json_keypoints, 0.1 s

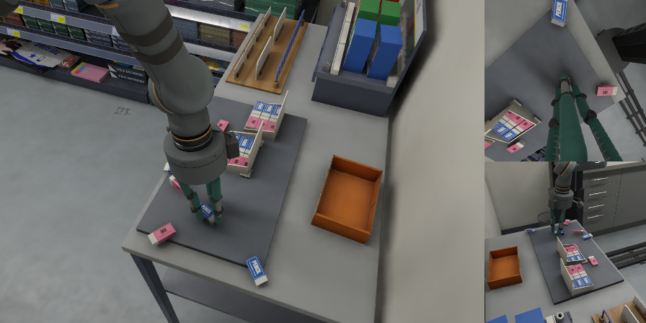R 435 -247 887, -7 -13 -99, -99 -10 8, 29. Camera 122 -396 1483, 60 17 -78, 31 -95 4
{"arm": {"points": [442.6, -230.9, 1005.7, 458.8, -244.5, 885.1, 410.6, -249.4, 889.0]}}

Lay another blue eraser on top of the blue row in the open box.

{"arm": {"points": [450.5, -230.3, 1026.5, 464.3, -245.5, 906.1, 418.5, -248.1, 910.0]}}
